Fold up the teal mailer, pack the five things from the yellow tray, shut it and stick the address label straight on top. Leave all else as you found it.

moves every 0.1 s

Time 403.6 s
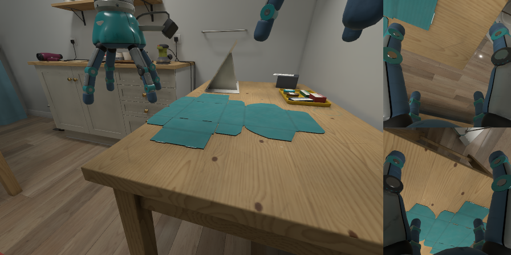C525 R533494289500600499422501562126t500427623i572500623m500572623r428500623e589457247 L469516330500600500578500437126t500573623i573500623m500427623r427500623e396469328 E540525

R500499499 L500499499
B497500505
B489500517
R498498498 B479499535
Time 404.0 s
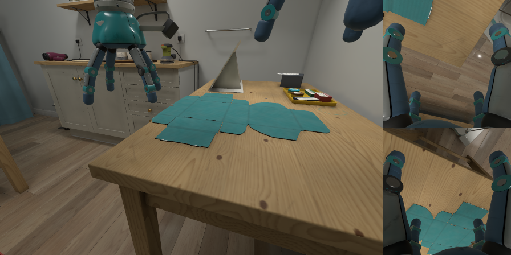C525 R533494289500600499422501562126t500427623i572500623m500572623r428500623e590457246 L469516330500600500578500437126t500573623i573500623m500427623r427500623e398469330 E540525

R495497497 L496497497 B470500550
L496498498 B464501561
B460501573
R500499501 B459502580
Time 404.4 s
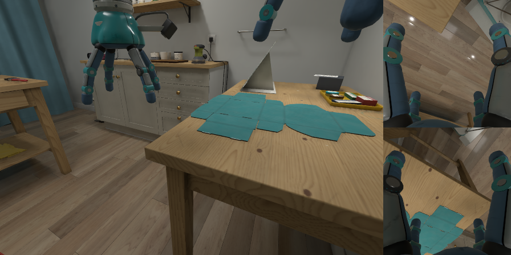C525 R533494289500600499422501562126t500427623i572500623m500572623r428500623e591457247 L468516330500600500578500437126t500573623i573500623m500427623r427500623e399469332 E540525

B462503579
B468505576
B476506568
B486507552
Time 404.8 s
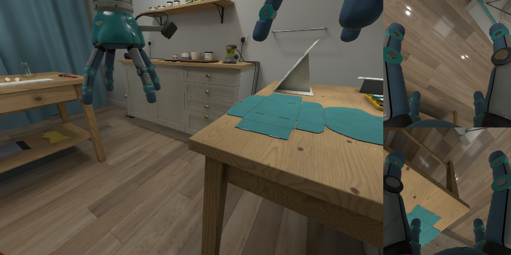C525 R533494289501600499422501562126t500427623i572500623m500572623r428500623e590457246 L468516330500600500578500437126t500573623i573500623m500427623r427500623e398469330 E540525

B495508534
B499508520
R502500500 L502499501 B500509516
B502509521
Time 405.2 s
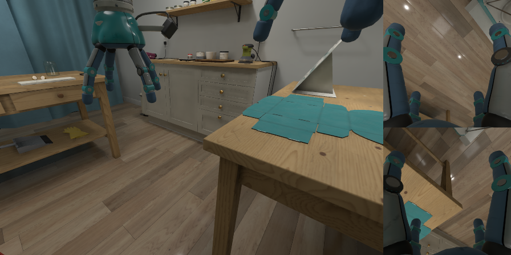C525 R533494289500600499422501562126t500427623i572500623m500572623r428500623e589457246 L468516330500600500578500437126t500573623i573500623m500427623r427500623e397469329 E540525

B504510526
B505511529
R500499501 B507512535
B508513540
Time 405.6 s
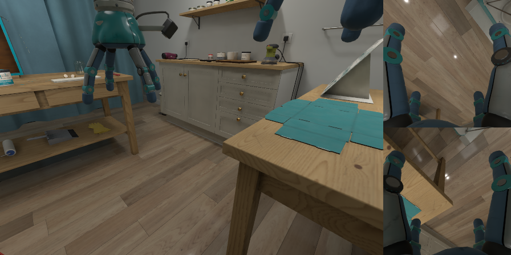C525 R533494289500600499422501562126t500427623i572500623m500572623r428500623e589457245 L468516330500600500578500437126t500573623i573500623m500427623r427500623e398469330 E540525

L499499500 B509515543
B510516548
B511518552
B513520553
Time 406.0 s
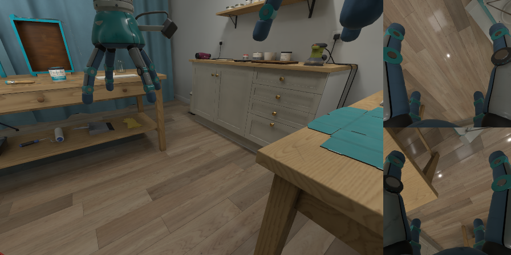C525 R533494289500600499422501562126t500427623i572500623m500572623r428500623e589457244 L468516330500600500578500437126t500573623i573500623m500427623r427500623e399469330 E540525

B514522555
B515524555
L499499500 B517526557
R499499500 B519529560
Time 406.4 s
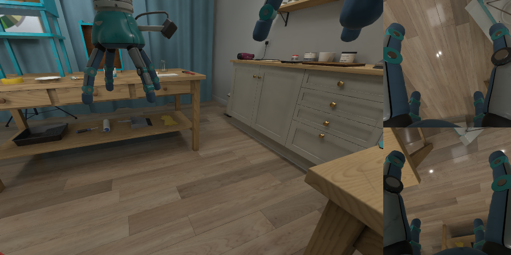C524 R533494289500600499422501562126t500427623i572500623m500572623r428500623e589457244 L468516330500600500578500437126t500573623i573500623m500427623r427500623e398469330 E540525

B520530564
B520532566
B519535564
B519537563
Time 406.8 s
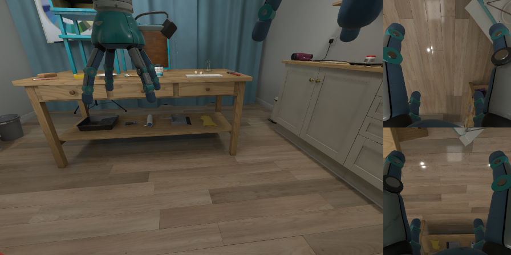C525 R533494289500600499422501562126t500427623i572500623m500572623r428500623e589457244 L468516330500600500578500437126t500573623i573500623m500427623r427500623e398469330 E540525

B518539563
B518541563
B518544560
R500499501 B517546558
